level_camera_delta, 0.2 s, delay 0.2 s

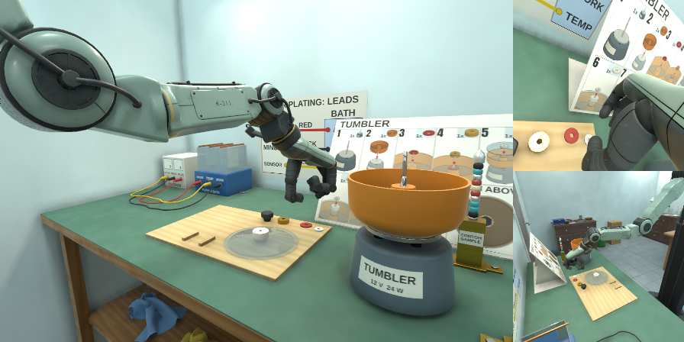R 122 195 638, 2 100 2, 92 -3 39, 21, tips 22 28 129, 23 82 130, 8 53 90, -13 49 79. Camera 272, -1 18 98, 100 4 0

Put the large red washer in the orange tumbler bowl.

R498504504500501502497t500502500i501500500m501500500r500500500
